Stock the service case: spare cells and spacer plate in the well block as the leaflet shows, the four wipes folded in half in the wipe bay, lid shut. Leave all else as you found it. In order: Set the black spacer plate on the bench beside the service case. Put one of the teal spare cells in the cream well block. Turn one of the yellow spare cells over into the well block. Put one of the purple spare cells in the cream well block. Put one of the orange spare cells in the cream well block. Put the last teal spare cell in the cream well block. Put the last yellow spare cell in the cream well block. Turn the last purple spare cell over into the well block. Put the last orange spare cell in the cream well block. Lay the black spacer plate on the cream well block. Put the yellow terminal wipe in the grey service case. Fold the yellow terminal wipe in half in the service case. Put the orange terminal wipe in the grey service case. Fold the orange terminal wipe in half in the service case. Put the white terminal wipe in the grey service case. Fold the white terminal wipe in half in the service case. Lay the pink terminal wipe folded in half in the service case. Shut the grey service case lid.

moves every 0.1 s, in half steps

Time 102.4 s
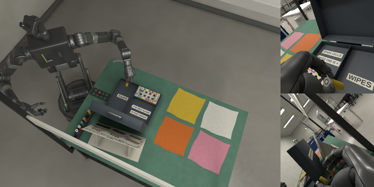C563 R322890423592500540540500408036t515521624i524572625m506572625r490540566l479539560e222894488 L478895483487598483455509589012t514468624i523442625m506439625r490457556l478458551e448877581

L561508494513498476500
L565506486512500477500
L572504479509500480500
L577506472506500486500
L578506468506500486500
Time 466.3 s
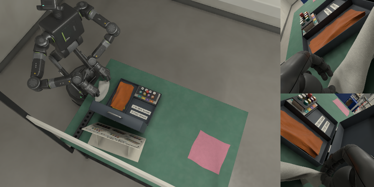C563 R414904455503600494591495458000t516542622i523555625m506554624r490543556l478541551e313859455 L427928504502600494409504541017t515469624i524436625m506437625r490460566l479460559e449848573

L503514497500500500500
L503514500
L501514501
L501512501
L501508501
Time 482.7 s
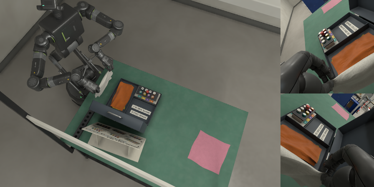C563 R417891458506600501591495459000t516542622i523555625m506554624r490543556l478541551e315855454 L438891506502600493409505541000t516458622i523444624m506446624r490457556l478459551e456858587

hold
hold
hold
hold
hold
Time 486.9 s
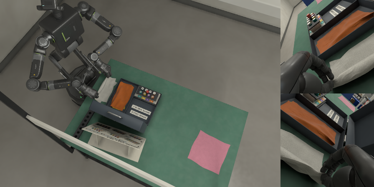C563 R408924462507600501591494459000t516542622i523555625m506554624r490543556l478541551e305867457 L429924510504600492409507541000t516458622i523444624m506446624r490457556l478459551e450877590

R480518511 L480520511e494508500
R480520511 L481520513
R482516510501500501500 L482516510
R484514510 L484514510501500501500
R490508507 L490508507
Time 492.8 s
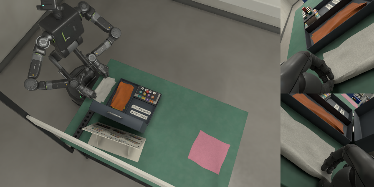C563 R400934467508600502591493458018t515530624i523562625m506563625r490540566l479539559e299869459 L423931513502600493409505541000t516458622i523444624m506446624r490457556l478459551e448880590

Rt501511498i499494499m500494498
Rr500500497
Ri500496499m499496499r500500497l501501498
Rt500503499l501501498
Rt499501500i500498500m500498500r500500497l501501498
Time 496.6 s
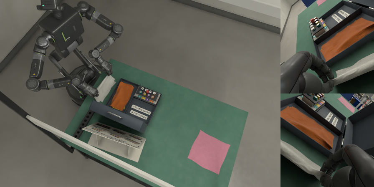C563 R410917462506600501591495458001t516538623i524554625m506555625r490543556l478541551e307864456 L434913509501600491409505542000t516458622i523444624m506446624r490457556l478459551e453871591

R518468493 L517470495
R518468493 L518472496
R521466493 L518470496
R521466493 L517470495
R520466492 L517470495e509478497
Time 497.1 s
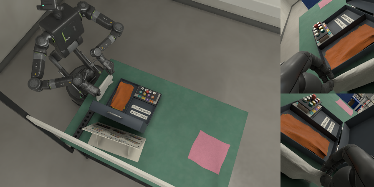C563 R415908460506600501591495458001t516538623i524554625m506555625r490543556l478541551e312862455 L439906507501600491409504542000t516458622i523444624m506446624r490457556l478459551e455867590

R518466493e520484495 L516470496e507478499
R517464495 L513470499e504482499
R517462495 L511466497e504484499
R514462497 L510468499e504484496
R513462496 L509466497e504482496
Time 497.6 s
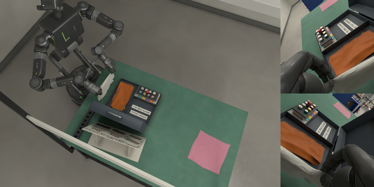C563 R420899457506600501591495458001t516538623i524554625m506555625r490543556l478541551e317859454 L442898505501600491409505542000t516458622i523444624m506446624r490457556l478459551e456861589

R510462496 L507468499
R507466499 L506474500
R507474501 L506480500
R506482500 L504486501
R503488500 L501492501
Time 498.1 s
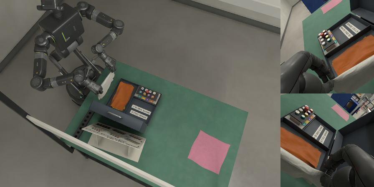C563 R423892456506600501591495458001t516538623i524554625m506555625r490543556l478541551e320856454 L444892504501600491409505542000t516458622i523444624m506446624r490457556l478459551e457858589

hold
hold
hold
hold
hold
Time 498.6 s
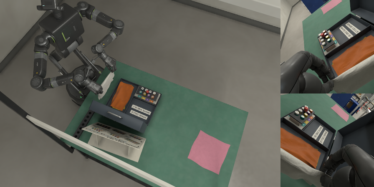C563 R423891456506600501591495458001t516538623i524554625m506555625r490543556l478541551e320856454 L444891504501600491409505542000t516458622i523444624m506446624r490457556l478459551e457858589

hold
hold
hold
R506496500 L507496501
R513496499 L516496499
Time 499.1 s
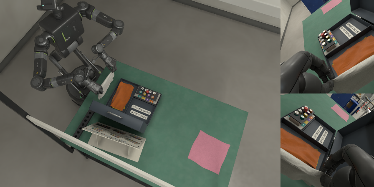C563 R424891456506600501591495458001t516538623i524554625m506555625r490543556l478541551e321856454 L445891504501600491409505542000t516458622i523444624m506446624r490457556l478459551e457858589

R526494495 L527496496499500499500
R538494490 L537494492
R550492488 L548492486
R555492485499500499500 L555492485
R558492482 L560492484499500499500e504486504
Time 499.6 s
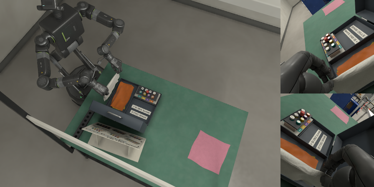C563 R436890452506600501591495458001t516538623i524554625m506555625r490543556l478541551e331856455 L458890500501600491409505542000t516458622i523444624m506446624r490457556l478459551e457857590

R558492482 L558492482
R555492482497500497500 L557492484497500497500
R554492484 L552492485
R550494485 L550494485
R547496485499500499500 L548498483499500499500
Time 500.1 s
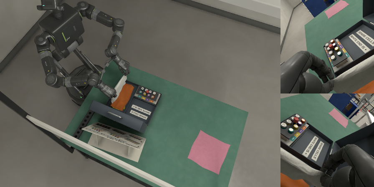C563 R451889446507600501591494459001t516538623i524554625m506555625r490543556l478541551e346855460 L473889494503599490409506542000t516458622i523444624m506446624r490457556l478459551e457854589

R543498483499500496500 L544500485499500496500
R541500482 L541500485
R540500483497500497500 L540500483
R538500485497500497500 L538500485497500497500
R534502486 L535502488e494492486
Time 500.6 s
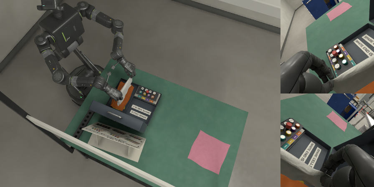C563 R462890442509600500591491459001t516538623i524554625m506555625r490543556l478541551e358854465 L483890489505599489410509542000t516458622i523444624m506446624r490457556l478459551e456853585

R530506488 L531506489
R524508490497502497500 L523508492499500496500
R517510495 L517512495
R510514496499500499500 L511514497
R507514499500500497500 L509514497
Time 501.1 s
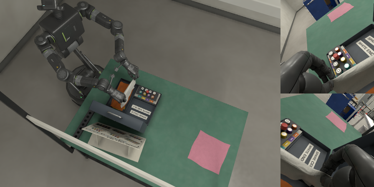C563 R468893439511599499590490459001t516538623i524554625m506555625r490543556l478541551e365853470 L490893487506599489410511542000t516458622i523444624m506446624r490457556l478459551e454853582

R507516499 L507516499
R506516497499500499500 L507516499499500499500
R506512500 L507514499
R506510500 L506510500
R503506500 L501506501
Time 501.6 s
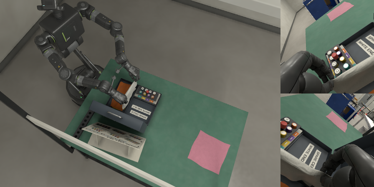C563 R471898438512599499590489459001t516538623i524554625m506555625r490543556l478541551e368855473 L492898485507599488410511542000t516458622i523444624m506446624r490457556l478459551e453855581

R501502501499500499500 L501502501
hold
R497498503
hold
hold
R497498503
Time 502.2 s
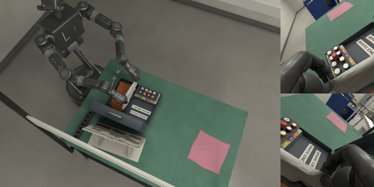C563 R471898438512599498590488459001t516538623i524554625m506555625r490543556l478541551e368855473 L492898485507599488410511542000t516458622i523444624m506446624r490457556l478459551e453856581

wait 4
L497498503
R496498501
R493498501 L496500501
R492500500 L493502501
R490502498 L492504500
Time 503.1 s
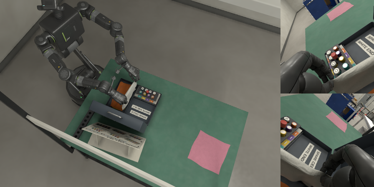C563 R470899437512599498590488459001t516538623i524554625m506555625r490543556l478541551e367856472 L491899485507599488410512542000t516458622i523444624m506446624r490457556l478459551e453856580

R492504500 L494504500
R496506501 L496508501
R499510501 L499510501
R499512501 L499512501
R499512501e504498504 L499512501
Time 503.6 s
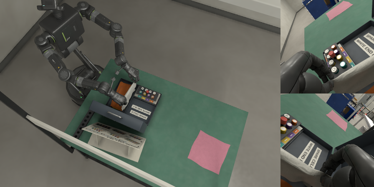C563 R469902437512599498590488459001t516538623i524554625m506555625r490543556l478541551e367857472 L491902485507599488410511542000t516458622i523444624m506446624r490457556l478459551e452857580

R496512501 L497512500
R494510500 L496512501
R494512500 L496512501
R494512500 L497512500
R494512500 L494512500
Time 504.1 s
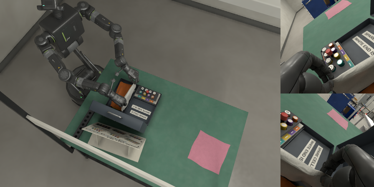C563 R469906436512599498590488459001t516538623i524554625m506555625r490543556l478541551e366858472 L490906484507599488410512542000t516458622i523444624m506446624r490457556l478459551e451859579

R494512500 L493512501
R491510503 L491512503499500499500
R487512504 L490512504
R483512505 L486514506
R479514507499500499500 L480514508499500499500
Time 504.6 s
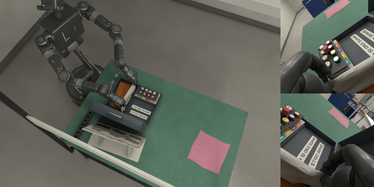C563 R466910436512599498590488459001t516538623i524554625m506555625r490543556l478541551e363861471 L488910484508599487410512541000t516458622i523444624m506446624r490457556l478459551e450862580

R479514510 L479514510
R477514511500500497500 L480514511e504506507
R477514511 L479516513500500497500
R476518512 L476516512
R474518514499500499500 L474518514
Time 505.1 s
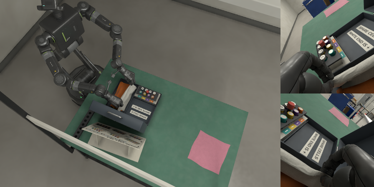C563 R461915439514599498590486459001t516538623i524554625m506555625r490543556l478541551e355866467 L482915486510599487410514541000t516458622i523444624m506446624r490457556l478459551e451865583

R474518514 L476520515
R474520514 L474520514499500499500
R474520514 L474520514
R474518514 L477518514
R477516514 L477518514
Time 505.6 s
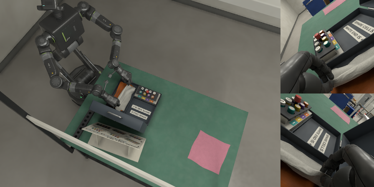C563 R454921442515599497590485459001t516538623i524554625m506555625r490543556l478541551e347870464 L475921490510599486410515541000t516458622i523444624m506446624r490457556l478459551e451870586

R479516513499500499500e480506494 L479516513
R481514513 L481516513
R480516511 L481516513
R483516511 L483516511
R484512510 L484512510
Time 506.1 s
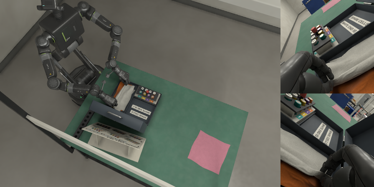C563 R449926444516599496590484459001t516538623i524554625m506555625r490543556l478541551e341872463 L470926492510599486410515541000t516458622i523444624m506446624r490457556l478459551e451873588

R486510508 L486510508
R490506507 L490506507e500500500
R494502506 L494504506e501498499
hold
hold
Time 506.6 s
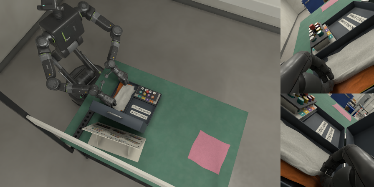C563 R446928446515599496590484459001t516538623i524554625m506555625r490543556l478541551e339874463 L468928493510599487410515541000t516458622i523444624m506446624r490457556l478459551e451874589

hold
Lm500503499
Rt500503499i500500499m500500499r500499502l500499501 Lt500499500i499500500m500499500r500501502l500500501
Rt500493500i500509500m500508500r500499503l501499503 Lt499508502i500494501m500493501r500501504l501502503
Rt499487501i500514500m500513500r500498508l501498507 Lt499514502i501490501m500488501r500503507l501502507
Rt499485502i500514501m500513501r500499505l501499505 Lt499514502r500502507
Rt500491501i500508501m500508501 Lr500501505
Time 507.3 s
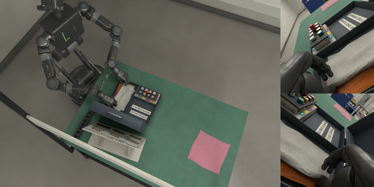C563 R446928445515599496590485459023t515528624i524566625m506567625r490541563l479539557e339874463 L468928493510599487410515541019t515469624i524436625m506436625r490460563l479461557e451874589

Rr500500502l500500502 Li500498500r500500502l500500502
Lt500501500r500500502
Rr500500502l500500502 Ll500500501
Rr500500502
hold
L499498504
R497496503 L499496504
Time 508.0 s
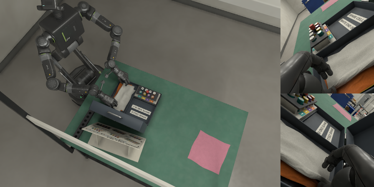C563 R446928445515599496590484459030t515524624i524569626m506569625r490541566l478539559e339874463 L468928493510599487410515541024t515473625i524434625m506434625r490460566l478461559e451874589

R496496504 L499496504
L496496504
R499496504 L496496504
R497496506
L499496504
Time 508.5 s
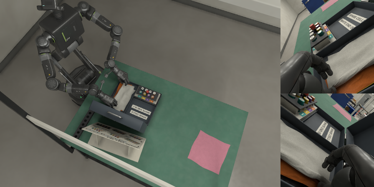C563 R446927446515599496590484459030t515524624i524569626m506569625r490541566l478539559e338874463 L467928494510599487410515541024t515473625i524434625m506434625r490460566l478461559e451874589

R496496504 L497496506
hold
R499496504 L499496504
hold
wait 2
R497496503
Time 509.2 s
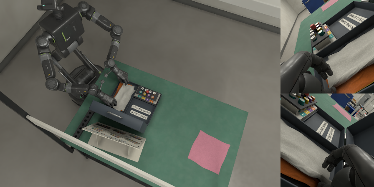C563 R445927446515599496590485459030t515524624i524569626m506569625r490541566l478539559e338874463 L467927494510599487410515541024t515473625i524434625m506434625r490460566l478461559e451874590

L497496503
R497494503 L496494504
R499492504 L499492504
R499490504 L499492504
R497488506 L496490504
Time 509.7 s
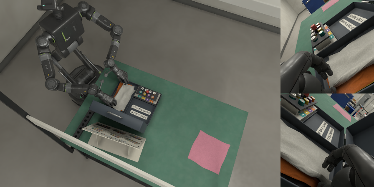C563 R445926447515599496590485459030t515524624i524569626m506569625r490541566l478539559e337873462 L466926495510599487410515541024t515473625i524434625m506434625r490460566l478461559e452874590

R496488504 L496490504
R496490504 L496490504
R494490506 L494490506
R494488506 L494488506
R493486507 L493486507
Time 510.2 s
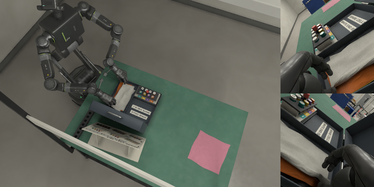C563 R444924448515599496590484459030t515524624i524569626m506569625r490541566l478539559e335873461 L465924495510599487410515541024t515473625i524434625m506434625r490460566l478461559e452873591

R493486507 L493486507
R493484507 L493486507
R493484507 L493486507
R493482507 L494482508
R496480507501500501500 L496480507
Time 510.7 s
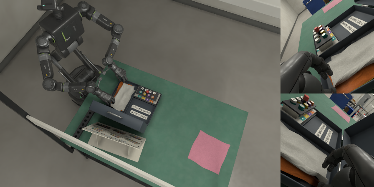C563 R442920449515599496590484459030t515524624i524569626m506569625r490541566l478539559e333872460 L463920497510599487410515541024t515473625i524434625m506434625r490460566l478461559e453872592

R499476507 L497476506
R499474507 L499476507501500501500
R499476507 L499476507e507484501
R499480507501500501500 L499480504e506484500
R500486506 L499486504
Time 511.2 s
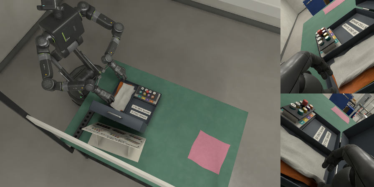C563 R441915450514599498590486459030t515524624i524569626m506569625r490541566l478539559e333869460 L463915498510599487410514541024t515473625i524434625m506434625r490460566l478461559e455869592

R501490504 L501490504
R500494503499500501500 L501494504500500503500
R500494503
L499498501500500500500
L499498501
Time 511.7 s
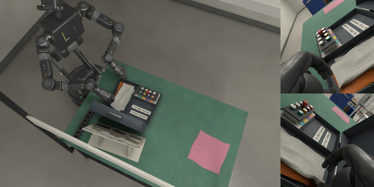C563 R441914450514599497590486459030t515524624i524569626m506569625r490541566l478539559e334869459 L463914498509599487410513541024t515473625i524434625m506434625r490460566l478461559e455868592

Rt500502500i500496500m500497500 L499498504t500503500i500498500m500497500
R504500501t500504500i500494500m500495500 L498494510t500508500i500492500m500492500
R511502500499498501500t500504500i500494500m500495500 L496488518501502501500t500513500i500487500m500487500
R524506499499498504500t500504501i500496500m500495500 L493480532500506503500t500511500i500488500m500489500
R534510495499498504500t500504500 L491474545501508504500i500493500
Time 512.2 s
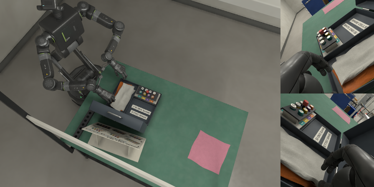C563 R444915449512599497591487460020t515528624i524563626m506564625r490541566l478539559e337869460 L462912502508599487411513543046t515484625i524422625m506422625r490460566l478461559e457868596

R541514496497498506500t500501500i500498500m500499500 L490466558504510504500
R544516493497498506500t500505499i500497499m500496499r500500499l501500499 L485460568504512504500
R543516492497496506500t500501500i500500499m500499500r500499500l501500500 L482458571503512506500
R535518493499496504500 L482458571503512506500e519472562
R527520493500498503500r500500501l500500501 L484458569506512506500
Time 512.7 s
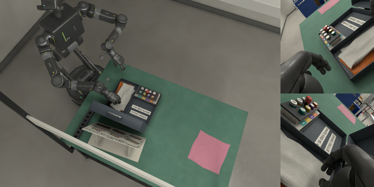C563 R455920447507600496592492463014t515532624i524561625m506561625r490540566l479539559e351869466 L458902519503599490415508553051t515486625i524420625m506420625r490460566l478461559e462863612

R523520492501498501500m500501500 L485458568506512506500
R520520492501498501500 L487464558503510506500
R518520493501498501500 L487470549503510506500
R516518496 L490478535
R511516494500498500500 L496486521501504501500
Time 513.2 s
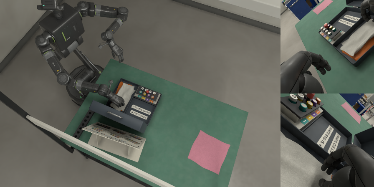C563 R461926445505600498593494464015t515532624i524562625m506562625r490540566l479539560e360869471 L454893534497600493420503560051t515486625i524420625m506420625r490460566l478461559e464858626

R507514496 L497492508
R501510499 L497496503
R500508500500500500500
R497506500
R499504501
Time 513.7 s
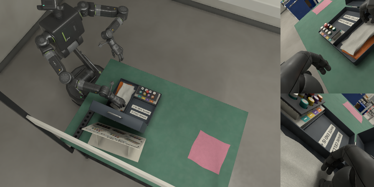C563 R462930445505600498594495465015t515532624i524562625m506562625r490540566l479539560e362870474 L454893535497600493421502561051t515486625i524420625m506420625r490460566l478461559e464857627

R499504501
R497502500
R496502499500502500500
R493500499500504500500
R493498499500504500500
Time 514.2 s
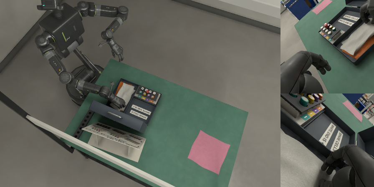C563 R462931444505600498593495464015t515532624i524562625m506562625r490540566l479539560e362871474 L454893535497600493421502561051t515486625i524420625m506420625r490460566l478461559e464857627

R492498497500504500500
R490498498500506500500
R490498498500506500500e492494491
R490496498500506500500
R490496496497506500500
